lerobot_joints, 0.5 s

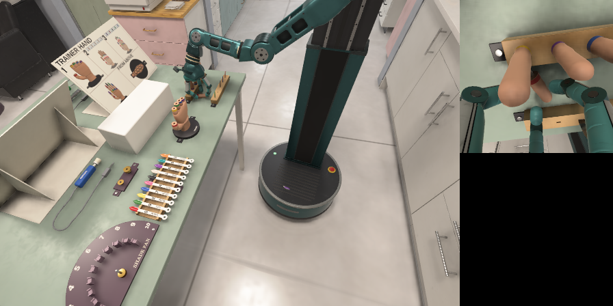R joints 83 41 62 29 -84 129, 190 -519 893, -6 11 -99, -87 48 10, 40, tips 0 -28 152, 25 14 153, -25 14 153. Torso joints 705. Base. Camera 922 9 1556, -54 -30 -79, -41 91 -7
{"j1.pos": 83.1, "j2.pos": 40.9, "j3.pos": 62.0, "j4.pos": 29.2, "j5.pos": -84.5, "j6.pos": 129.4, "grip.pos": 27, "thumb_x.pos": 0.0, "thumb_y.pos": -28.5, "thumb_z.pos": 152.2, "index_x.pos": 24.5, "index_y.pos": 14.2, "index_z.pos": 152.6, "middle_x.pos": -24.6, "middle_y.pos": 14.2, "middle_z.pos": 152.7, "t1.pos": 705.4, "forward.pos": 0.0, "left.pos": 0.0, "turn_left.pos": 0.0}

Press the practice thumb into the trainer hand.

{"j1.pos": 83.1, "j2.pos": 40.6, "j3.pos": 59.5, "j4.pos": 29.2, "j5.pos": -81.8, "j6.pos": 128.4, "grip.pos": 28, "thumb_x.pos": 0.0, "thumb_y.pos": -28.8, "thumb_z.pos": 152.5, "index_x.pos": 24.1, "index_y.pos": 14.4, "index_z.pos": 152.8, "middle_x.pos": -24.7, "middle_y.pos": 14.4, "middle_z.pos": 152.9, "t1.pos": 705.4, "forward.pos": 0.0, "left.pos": 0.0, "turn_left.pos": 0.0}
